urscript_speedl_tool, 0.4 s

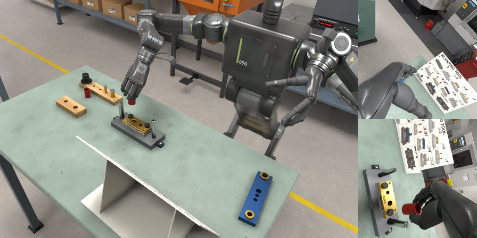R -153 644 926, -42 91 2, -4 1 -100, 22, tips 15 26 124, 21 63 126, 4 63 125, -12 56 121, -27 58 109. L 292 446 636, -88 47 -4, -25 -40 88, 96, tips 15 12 123, 21 -106 124, 4 -106 125, -13 -107 122, -28 -104 102. Base. Camera 816, 3 63 77, 100 -5 0

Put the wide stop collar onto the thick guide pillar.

speedl(in_tool([-0.093, -0.060, 0.075, 0.06, -0.03, 0.16]), a=5) # right
rq_move(236) # right
set_thumb([0.000, 0.000, 0.000]) # right
set_index([0.000, 0.000, 0.000]) # right
set_middle([0.000, 0.000, 0.000]) # right
set_ring([0.000, 0.000, 0.000]) # right
set_little([0.000, 0.000, 0.000]) # right
speedl(in_tool([0.000, 0.003, 0.000, 0.00, 0.00, 0.00]), a=5) # left
rq_move(0) # left
set_thumb([0.000, 0.000, 0.000]) # left
set_index([0.000, 0.000, 0.000]) # left
set_middle([0.000, 0.000, 0.000]) # left
set_ring([0.000, 0.000, 0.000]) # left
set_little([0.000, 0.000, 0.000]) # left
set_base([0.000, 0.000, 0.000])
